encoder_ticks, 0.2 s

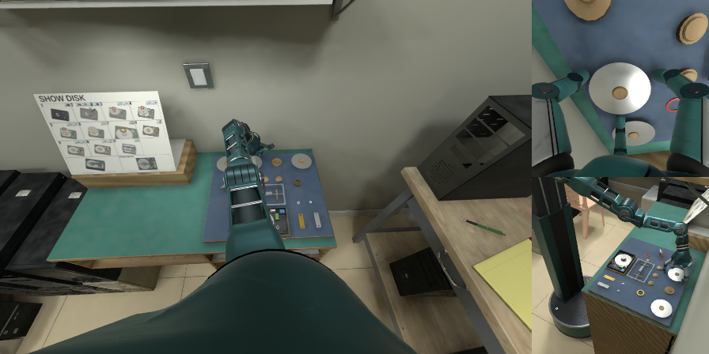R joints -19 58 29 -35 -66 -117, 673 146 893, 0 0 -100, -82 58 0, 103, tips 0 -60 153, 52 30 153, -51 30 153. Torso joints 690. Base. Head 7 54. Camera 101 9 1576, 58 7 -81, 12 -99 0
1829,2704,2384,1649,1301,719,103,0,-60,153,52,30,153,-51,30,153,690,0,0,2048,2127,2663

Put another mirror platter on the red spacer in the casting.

1829,2708,2370,1644,1307,726,94,0,-54,153,45,26,153,-47,28,153,690,0,0,2048,2127,2663
